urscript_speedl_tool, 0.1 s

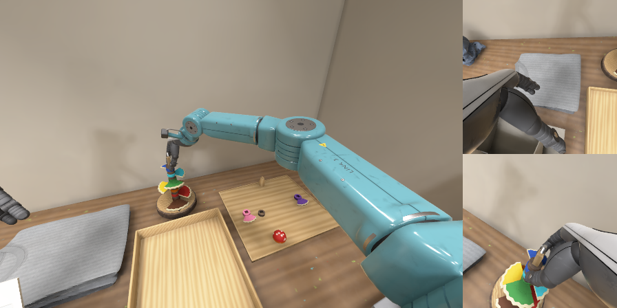R -224 329 540, -34 93 -15, -48 -3 88, 22, tips 15 22 125, 15 73 126, 7 44 69. L -389 245 226, 50 86 -2, 78 -47 -41, 96, tips 15 12 123, 21 -106 124, 4 -106 125. Base. Head -36 28. Camera 530, 0 47 88, 100 0 0

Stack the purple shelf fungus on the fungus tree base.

speedl(in_tool([-0.035, 0.004, -0.068, 0.00, 0.00, 0.00]), a=5) # right
rq_move(195) # right
set_thumb([0.000, 0.000, 0.000]) # right
set_index([0.000, 0.000, 0.000]) # right
set_middle([0.008, 0.006, 0.023]) # right
speedl(in_tool([0.000, 0.000, 0.000, 0.00, 0.00, 0.00]), a=5) # left
rq_move(0) # left
set_thumb([0.000, 0.000, 0.000]) # left
set_index([0.000, 0.000, 0.000]) # left
set_middle([0.000, 0.000, 0.000]) # left
set_base([0.000, 0.000, 0.00])
set_head([0.00, 0.00])
